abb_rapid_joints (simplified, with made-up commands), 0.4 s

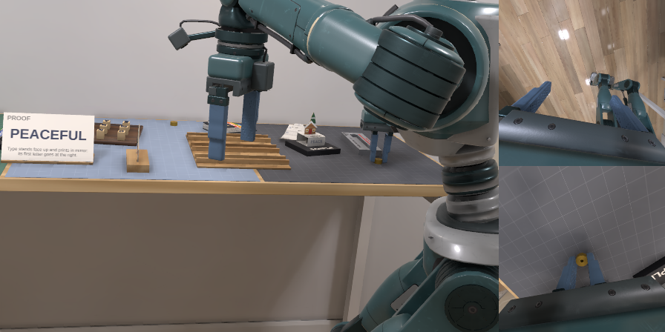R joints 78 121 -109 130 -104 64 -99, 172 -469 837, -1 1 -100, 94 34 0, 21. L joints 57 96 -37 133 -73 102 -140, 276 366 1044, 0 0 -100, 0 -100 0, 110. Torso joints 381. Base. Camera -15 1167 1264, 30 -91 -29, -94 -34 8
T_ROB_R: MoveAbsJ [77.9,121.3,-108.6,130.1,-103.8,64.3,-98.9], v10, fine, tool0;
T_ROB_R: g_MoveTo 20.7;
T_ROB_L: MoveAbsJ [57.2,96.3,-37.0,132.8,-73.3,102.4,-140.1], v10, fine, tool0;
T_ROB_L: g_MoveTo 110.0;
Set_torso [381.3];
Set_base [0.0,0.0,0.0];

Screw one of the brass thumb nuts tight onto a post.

T_ROB_R: MoveAbsJ [79.7,125.9,-98.3,133.4,-96.5,74.0,-101.8], v150, fine, tool0;
T_ROB_R: g_MoveTo 0.1;
T_ROB_L: MoveAbsJ [57.1,96.4,-37.1,132.8,-73.5,102.2,-140.2], v10, fine, tool0;
Set_torso [382.2];
